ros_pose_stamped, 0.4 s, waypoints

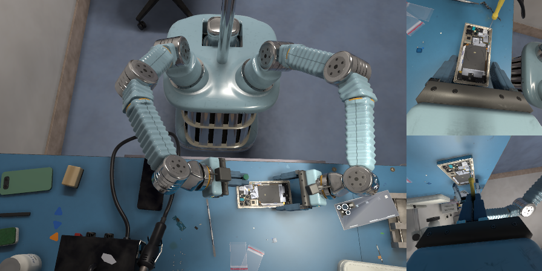R 580 35 99, -9 82 -57, -99 -11 1, 8. L 601 157 23, 4 -74 -67, -100 -6 0, 77. Camera 754 -78 930, -34 0 -94, -3 100 1
right_pose: {position: {x: 0.5803, y: 0.0353, z: 0.0988}, orientation: {x: -0.657, y: 0.593, z: 0.347, w: 0.309}}
right_gripper: {position: 0.0078}
left_pose: {position: {x: 0.6011, y: 0.1565, z: 0.0230}, orientation: {x: 0.665, y: -0.627, z: 0.296, w: 0.280}}
left_gripper: {position: 0.0773}

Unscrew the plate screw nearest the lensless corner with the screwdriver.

right_pose: {position: {x: 0.5798, y: 0.0362, z: 0.1035}, orientation: {x: -0.590, y: 0.660, z: 0.313, w: 0.343}}
right_gripper: {position: 0.0002}
left_pose: {position: {x: 0.6011, y: 0.1564, z: 0.0233}, orientation: {x: 0.664, y: -0.626, z: 0.297, w: 0.280}}
left_gripper: {position: 0.0675}
